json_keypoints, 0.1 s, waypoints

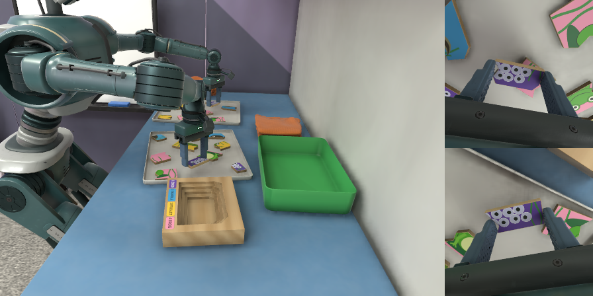R 394 -84 57, 0 0 -100, -76 -65 0, 64. L 489 494 61, 1 0 -100, -64 -77 -1, 63. Base. Camera 388 -971 498, 9 90 -42, 100 -9 3
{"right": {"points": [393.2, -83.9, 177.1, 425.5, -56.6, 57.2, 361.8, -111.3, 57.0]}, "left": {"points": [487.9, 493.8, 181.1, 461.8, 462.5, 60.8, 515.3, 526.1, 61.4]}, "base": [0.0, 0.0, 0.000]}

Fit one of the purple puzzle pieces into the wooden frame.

{"right": {"points": [381.3, -157.2, 197.9, 400.5, -125.9, 77.8, 362.5, -189.6, 78.1]}, "left": {"points": [481.8, 375.3, 196.9, 448.6, 358.8, 76.8, 516.3, 391.1, 77.1]}, "base": [-0.4, 0.9, 0.000]}
